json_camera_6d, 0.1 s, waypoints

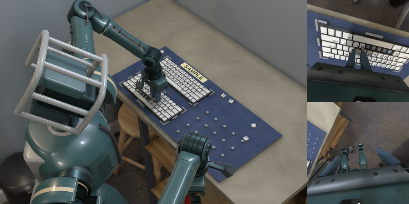R 116 249 1280, 7 68 73, -5 73 -68, 110. L 11 -22 1888, 8 68 72, -61 -54 57, 15. Base. Camera 1395, -7 -69 -72
{"right": {"position": [0.116, 0.249, 1.280], "rotation": [0.996, -0.016, -0.084, -0.046, 0.728, -0.684], "gripper": 0.110}, "left": {"position": [0.011, -0.022, 1.888], "rotation": [-0.785, 0.489, -0.380, -0.615, -0.540, 0.575], "gripper": 0.015}, "base": [0.000, 0.000, 0.000]}

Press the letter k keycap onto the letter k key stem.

{"right": {"position": [0.116, 0.249, 1.280], "rotation": [0.996, -0.016, -0.084, -0.046, 0.728, -0.684], "gripper": 0.110}, "left": {"position": [0.011, -0.017, 1.892], "rotation": [-0.785, 0.489, -0.381, -0.615, -0.540, 0.574], "gripper": 0.011}, "base": [0.000, 0.000, 0.000]}
